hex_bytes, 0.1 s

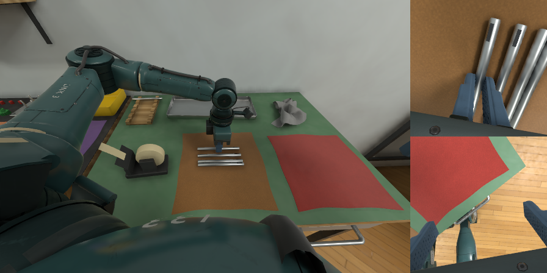R 442 214 154, 0 100 0, 91 0 -42, 110. L 48 396 341, 0 100 1, 3 1 -100, 11. Base. Head 25 45. Camera 1235, 0 71 71, 100 0 0

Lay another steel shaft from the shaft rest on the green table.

80080080080080080000080080F7FF800800800FFF800800800800800
